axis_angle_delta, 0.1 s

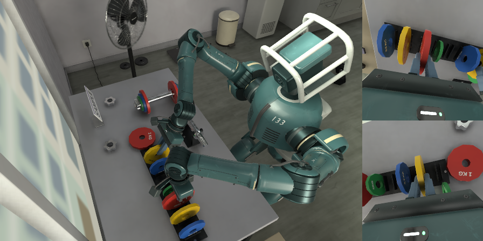R 532 -94 937, 52 0 -85, 1 -100 1, 12. L 544 113 964, 0 0 -100, 2 -100 0, 13. Base. Camera 686 426 1732, -28 -59 -75, -90 43 1

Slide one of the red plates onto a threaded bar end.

right position: 0.6 0.1 0.7; rotation: -0.02 1.00 0.00 13.4; gripper: 0.0
left position: -0.1 0.0 0.4; rotation: -0.09 -1.00 -0.01 0.1; gripper: 0.0
base: 0.0 0.0 0.0
